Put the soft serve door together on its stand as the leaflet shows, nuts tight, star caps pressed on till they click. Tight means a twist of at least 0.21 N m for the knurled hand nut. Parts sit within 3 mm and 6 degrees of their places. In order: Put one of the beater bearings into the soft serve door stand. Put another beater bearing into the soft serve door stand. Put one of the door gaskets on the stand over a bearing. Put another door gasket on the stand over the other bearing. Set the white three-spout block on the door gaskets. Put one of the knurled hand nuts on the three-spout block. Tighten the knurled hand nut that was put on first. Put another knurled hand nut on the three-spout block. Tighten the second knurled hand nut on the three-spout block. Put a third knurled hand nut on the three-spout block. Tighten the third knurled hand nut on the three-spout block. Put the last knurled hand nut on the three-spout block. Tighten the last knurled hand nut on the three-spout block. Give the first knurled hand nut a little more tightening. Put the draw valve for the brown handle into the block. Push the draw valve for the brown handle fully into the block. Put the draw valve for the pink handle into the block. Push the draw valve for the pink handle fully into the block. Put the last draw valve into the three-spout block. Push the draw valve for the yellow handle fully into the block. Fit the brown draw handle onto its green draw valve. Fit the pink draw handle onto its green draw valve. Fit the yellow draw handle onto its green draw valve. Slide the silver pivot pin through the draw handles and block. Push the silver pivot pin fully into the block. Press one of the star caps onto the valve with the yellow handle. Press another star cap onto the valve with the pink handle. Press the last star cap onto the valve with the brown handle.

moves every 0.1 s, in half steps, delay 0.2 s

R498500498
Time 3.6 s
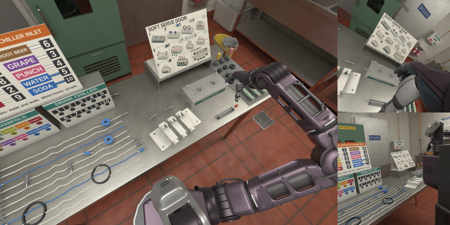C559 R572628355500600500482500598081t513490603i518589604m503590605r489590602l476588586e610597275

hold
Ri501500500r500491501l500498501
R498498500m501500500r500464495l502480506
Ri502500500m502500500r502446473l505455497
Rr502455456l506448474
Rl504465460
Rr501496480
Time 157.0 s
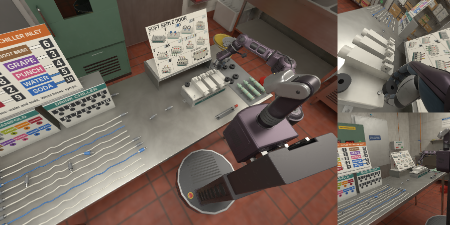C559 R591687452500600500402500479024t512520604i520557606m505557605r491535547l481535543e656646409

hold
R498498498500500500500
hold
R498500498
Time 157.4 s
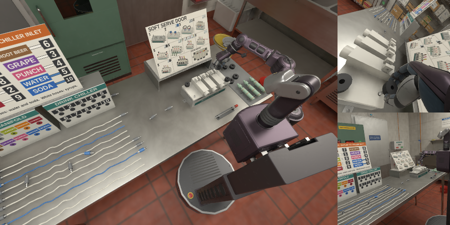C559 R591687452501600500402501478024t512520604i520557606m505557605r491535547l481535543e656646410

R500504496
R500508498e502496500
R500510498
R498510498
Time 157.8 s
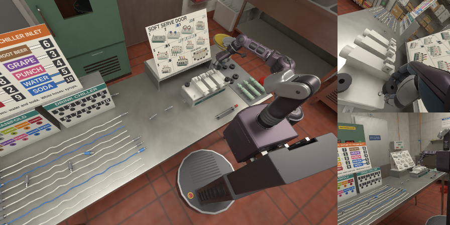C559 R591688452500600500403500478024t512520604i520557606m505557605r491535547l481535543e656646410

R498512496
R498510498
R498508498
R500508498
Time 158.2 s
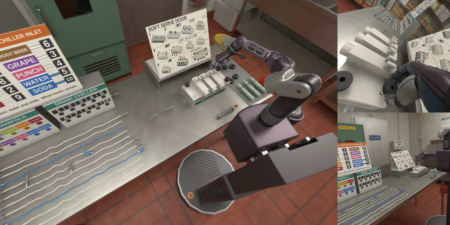C559 R591690452501600500403501478024t512520604i520557606m505557605r491535547l481535543e656646410

R500508496
R500510496t502515496i498490497m501494498r500501500
R498508498
R498506498
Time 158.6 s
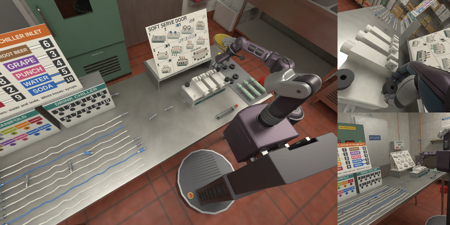C559 R591692452500600500403500478024t512520604i520557606m505557605r491535547l481535543e656647410

R498506498
R500506498
hold
hold
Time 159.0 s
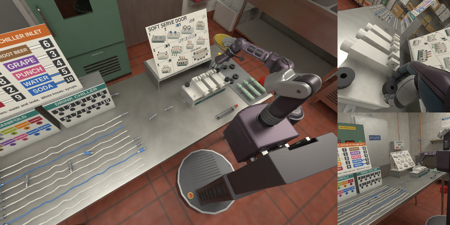C559 R591694452500600500402500478024t513520604i520556605m506556605r491536547l481535543e656648410

R498502498500506500500
R498500498500518500500
R500500498500554500500
R500500498500588500500
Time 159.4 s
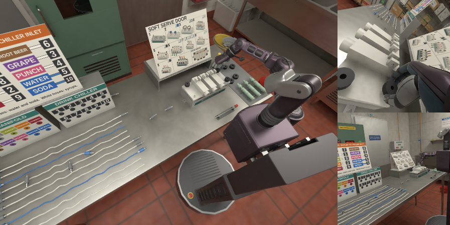C559 R591694452500600500402500480024t512520604i520556605m506556605r491536547l481535543e656648409

R502500498500602500500
R500500498500598502500e533450483
R500500498500594502500e515458491
R500500498500594500500e502484498
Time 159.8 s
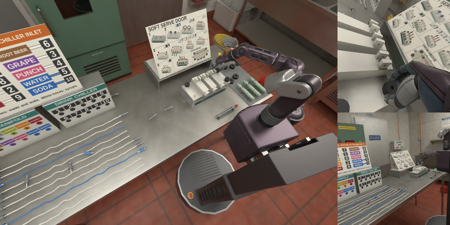C559 R591694452501600500407501536024t512520604i520556605m506557605r491536547l481535542e665645406

R500500498500594500500
R500500498502602500500
R498500498502604500500t503512498i499493499m499495499e451488520
R498500498500572500500t501504500i500498500m500498500
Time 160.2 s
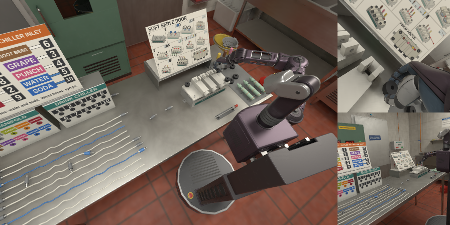C559 R591694452500600500448500585024t512520604i520556605m506557605r491536547l481535542e666640405

Rt500499500i500501500m500501500
R500500498500506498500t500497500i500503500m501503500
Rt500495500i500505500m500505500
R498500496t501493500i500509500m500508500r500499504l500499503
